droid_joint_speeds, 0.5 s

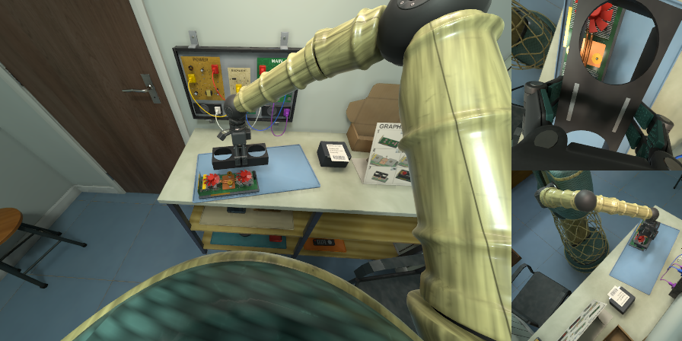R joints 124 -7 51 91 -48 -54 138, 663 245 152, 0 -1 -100, 92 39 0, 96. Torso joints 715. Camera 127 21 680, 65 18 -74, 27 -96 0

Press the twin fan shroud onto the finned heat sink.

[0.05, -0.15, 0.04, 0.13, 0.01, 0.13, 0.18, 0.19, 0.001]
